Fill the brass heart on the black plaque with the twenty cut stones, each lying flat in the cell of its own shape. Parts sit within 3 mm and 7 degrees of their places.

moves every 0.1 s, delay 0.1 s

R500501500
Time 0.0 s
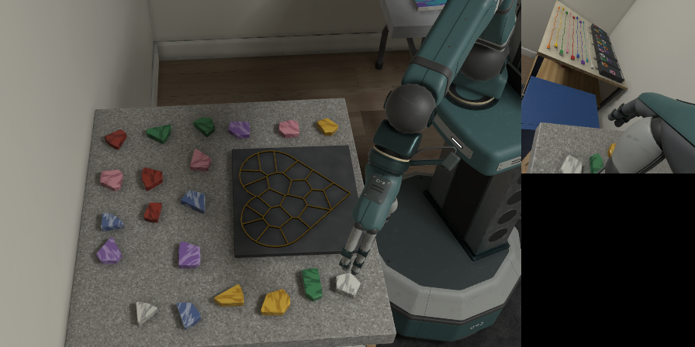C550 R542727402501600500445500416096t515488623i521606624m504606625e602665502

R500500500
R500497500e500496500
R500492500e500491500
R500488500e500486500
R500485501e500483500
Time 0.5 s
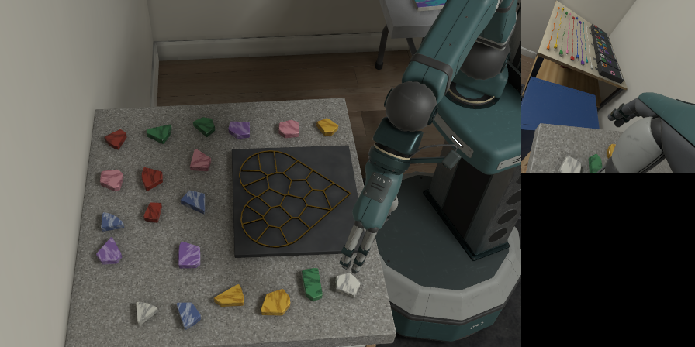C550 R542725402501600500445500416096t515488623i521606624m504606625e602663502

R500481501e500480501
R500477500e500479501
R500475500e500478500
R500476500e500478500
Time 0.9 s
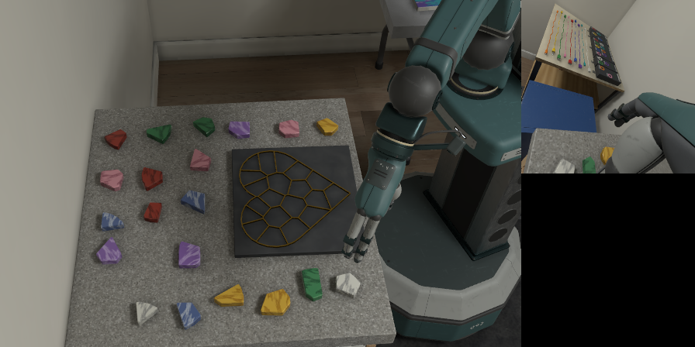C550 R542717402501600500445500416096t515488623i521606624m504606625e602655502

R500479500e500478500
R500479500e500478500
R500479500e500478500
R500480501e500478500
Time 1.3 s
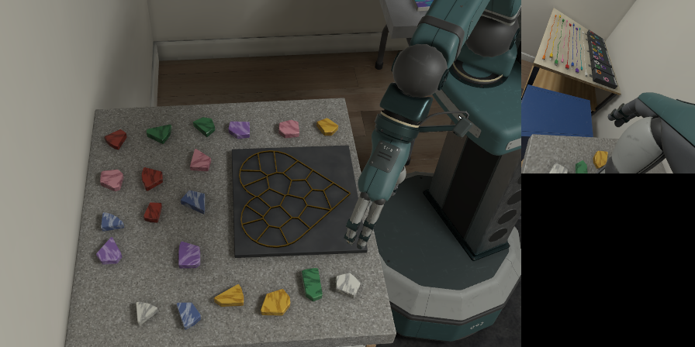C550 R542707402501600500445500416096t515488623i521606624m504606625e602646502

R500481501e500478500
R500479500e500478500
R500479500e500478500
R500479500e500478500
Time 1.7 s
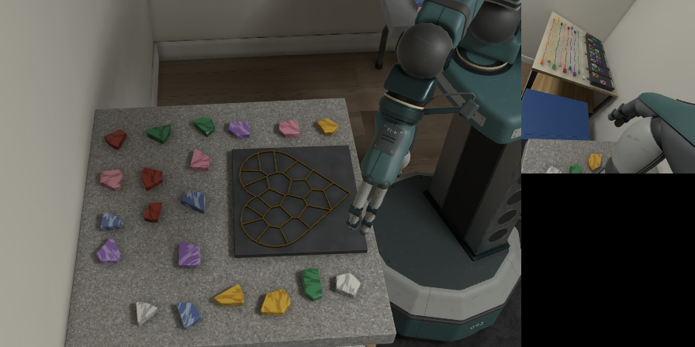C550 R542698402501600500445500416096t515488623i521606624m504606625e602637503

R500480500e500478500
R500479500e500478500
R500480500e500478500
R500479500e500478500
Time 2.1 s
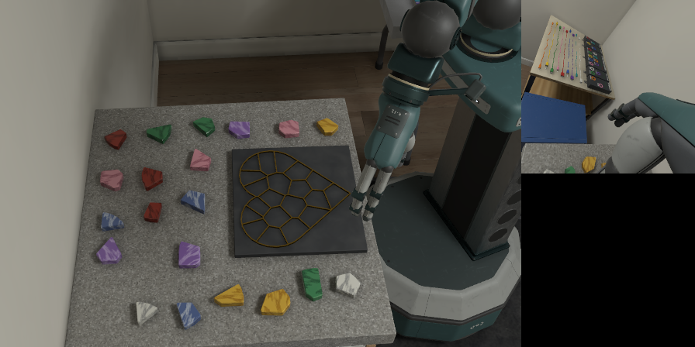C550 R542688402501600500445500416096t515488623i521606624m504606625e602628502

R500480501e500478500
R500479501e500478501
R500480500e500479500
R500480500e500479500
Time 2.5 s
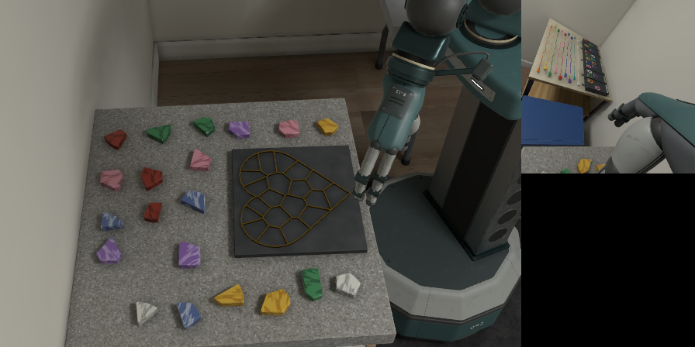C550 R542679402501600500445500416096t515488623i521606624m504606625e602618503

R500480500e500479500
R500480500e500479500
R500480500e500479500
R500480500e500478500
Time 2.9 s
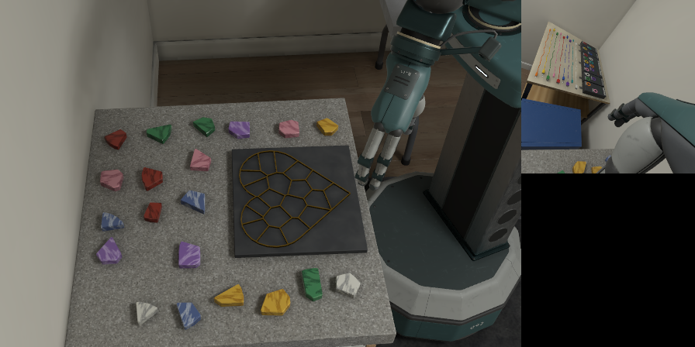C550 R542670402501600500445500416096t515488623i521606624m504606625e602610502

R500479500e500478500
R500479501e500478500
R500479501e500478501
R500480500e500478500
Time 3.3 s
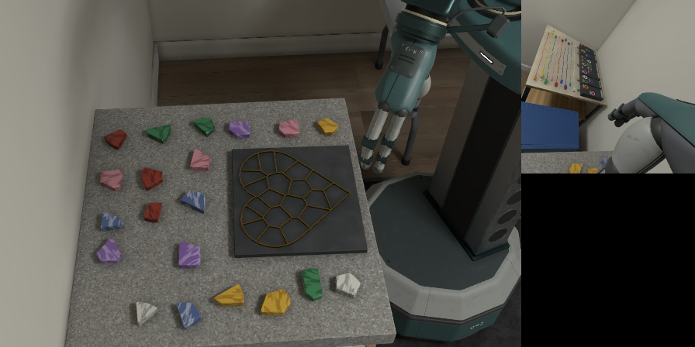C550 R542661402501600500445500416096t515488623i521606624m504606625e602600502

R500482500e500478500
R500486500e500479500
R500491500e500485500
R500495500e500492500
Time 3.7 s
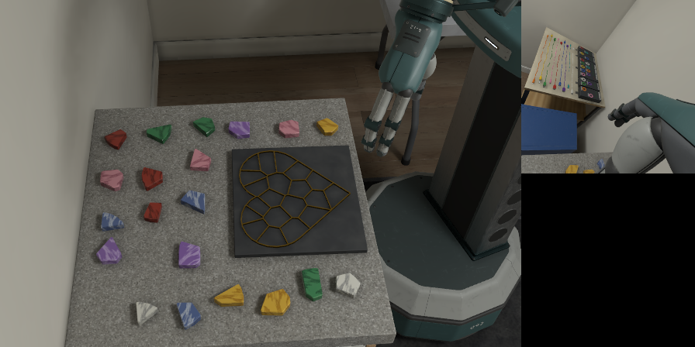C550 R542654402501600500445500416096t515488623i521606624m504606625e602591502

hold
hold
hold
Ri499500500m500496500
Ri497500500m500476497
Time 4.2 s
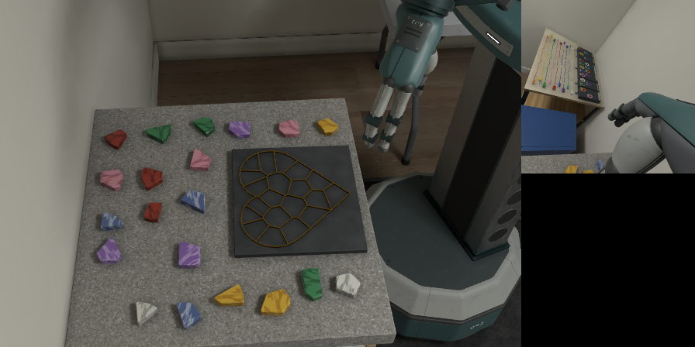C550 R542652402501600500445500416096t515488623i521606624m504606625e602590502

Ri496500500m501449480
Ri495500500m502444456
Rm502463456
Rm501485471
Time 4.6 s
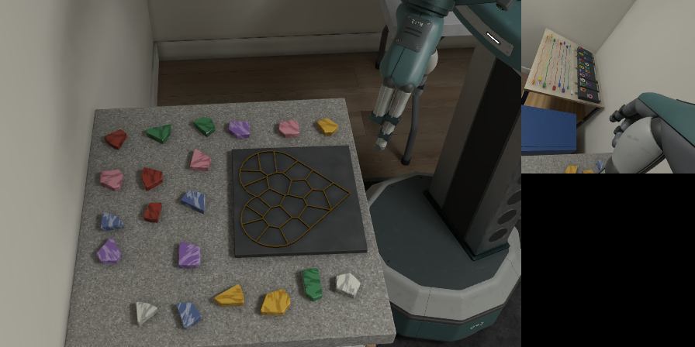C550 R542652402501600500445500416075t515488623i517605624m505550596e602590502

hold
Rm500499494
hold
hold
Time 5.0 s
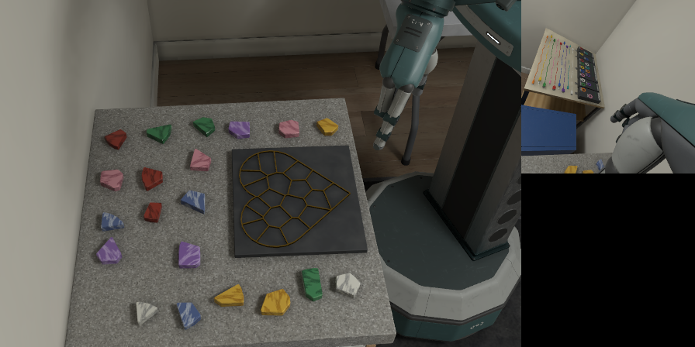C550 R542652402501600500445500416072t515488623i515605624m506544576e602590502

R490506508500502500500t500509502i500485502
R478513517500505500500t500512502i500483502
R465521529500508500500t500511501i500485501
R457527537500510500500t500511500i500491500
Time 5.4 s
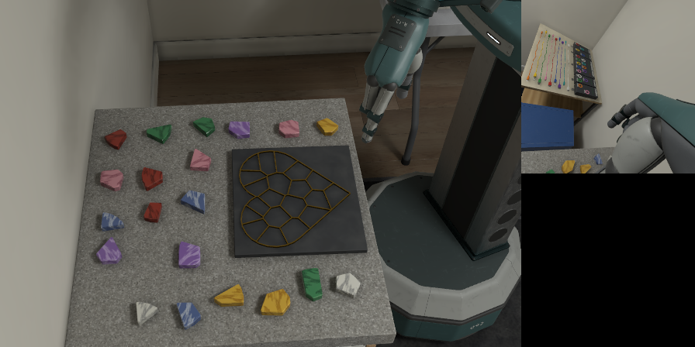C550 R536655406501600500441500419056t515497625i515591626m506544574e601589503

R455530543500511500500t500509500i500496500
R455530546500511500500t500503500i499500500
R457529548500512500500t500508500i500489499m500500499
R458529550500512500500t500502500i500498500m500499500
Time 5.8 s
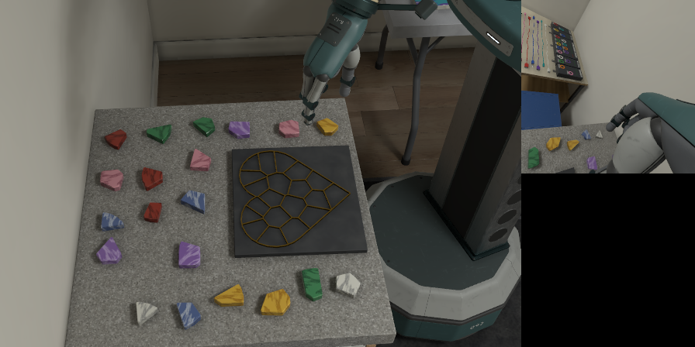C550 R518667424501600500429500430045t515505625i515586626m506544574e596589507

R461530552500511501500
R463530554500511501500t500501499
R466530555500512500500
R467530556501512500500t500501500m500501500
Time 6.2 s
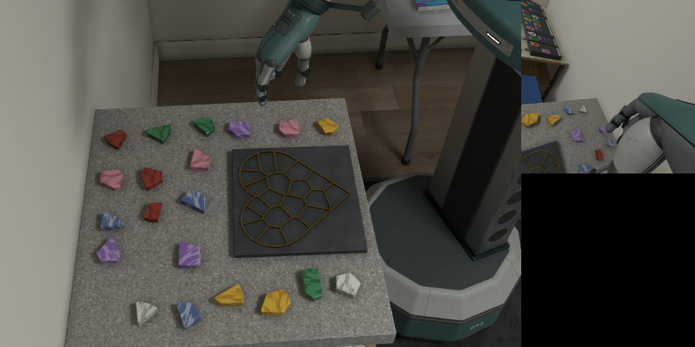C550 R503680445500600499418500443040t515509624i515584626m506543574e590590511

R470530557501511500500
R473531559501511501500
R476531560500512501500
R478531561500512500500
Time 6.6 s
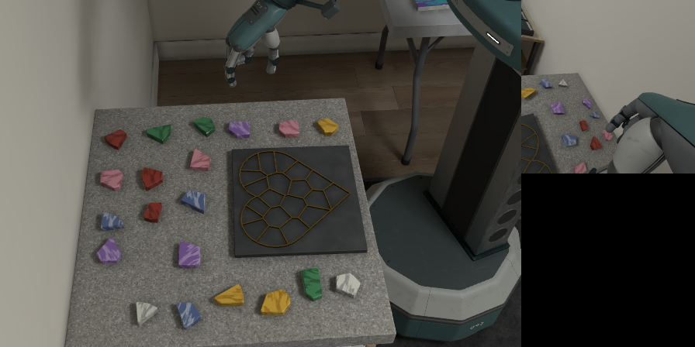C550 R492692468500600500410500457040t515509625i515584626m506544574e584592516

R481531562500512500500
R483531563501512500500
R486531563501512500500
R489531564500512500500
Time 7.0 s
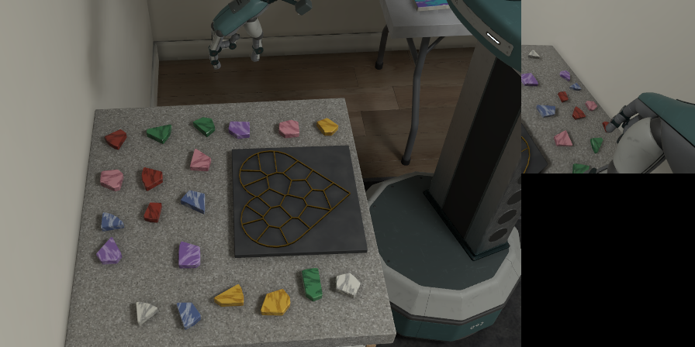C550 R485705493501600500404500474040t515509625i515584626m506544574e577595521

R492531564500512501500
R495532564500512501500
R499532564501512500500
R501532564501512500500
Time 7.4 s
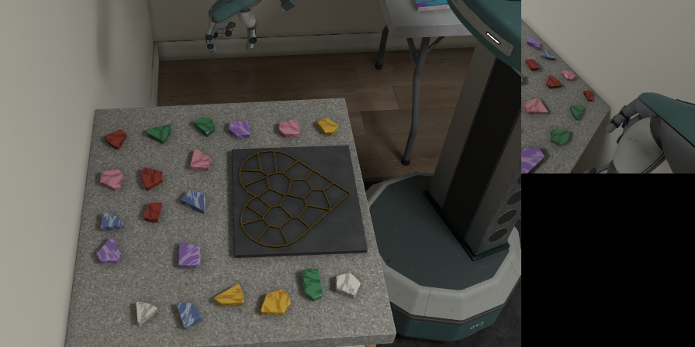C550 R482718518500600500400500491040t515509625i515584626m506544574e570599529

R504532564500512500500
R506531561500512500500
R507525551500510500500
R507519538501507500500
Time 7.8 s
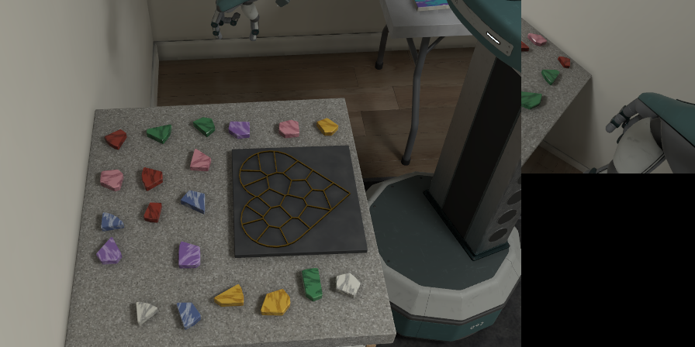C550 R484730543500600500400501509040t515509625i515584626m506544574e563604539

R504510521501504500500
R502504508
hold
hold
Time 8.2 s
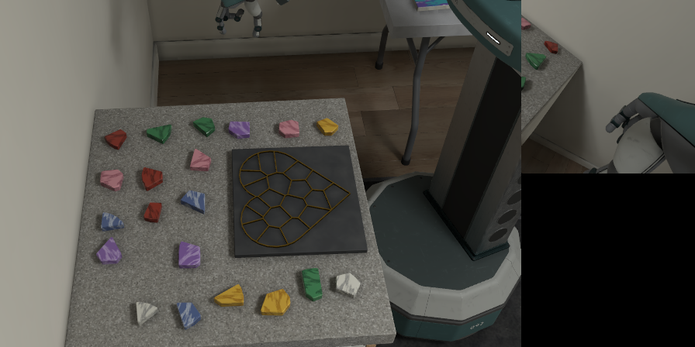C550 R486734550500600500401500514040t515509625i515584626m506544574e561607544

R500501501500500500500
hold
hold
R499502500
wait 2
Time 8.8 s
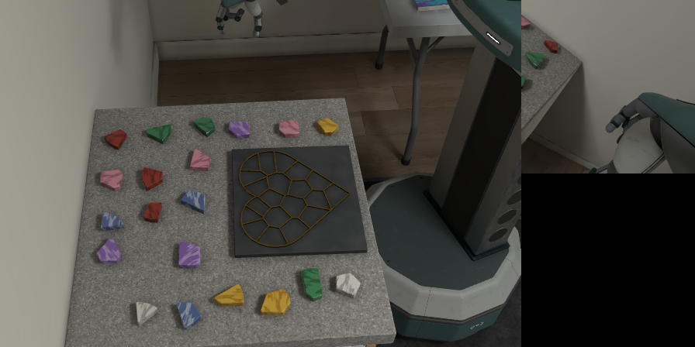C550 R486734551500600500401500514040t515509625i515584626m506544574e561607544

hold
B500500502
B499500509
B497500519
